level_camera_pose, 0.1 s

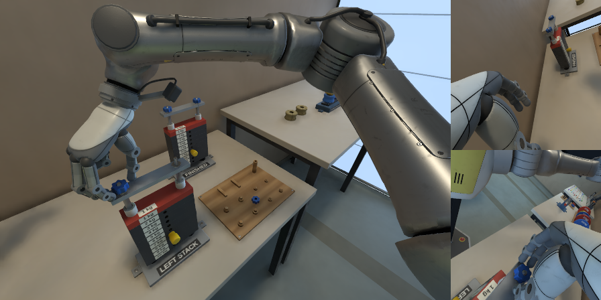R -200 268 258, -1 100 2, -55 1 -84, 34, tips 14 25 134, 26 75 135, 7 76 135, -11 43 70. L -500 200 305, 0 100 -1, -24 0 -97, 62, tips 12 -12 134, 26 -90 135, 7 -90 135, -11 -43 71. Base. Head -11 36. Camera 572, 0 59 81, 100 0 0
R450567315499600502445501416034t500500500i500500500m500500500r500500500 L375550326500600499476500403062t500500500i500500500m500500500r500500500 B500500500 E500500

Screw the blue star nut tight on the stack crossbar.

R450567314499600500489500401034 L375550326500600499476499403061t499500500m500499500
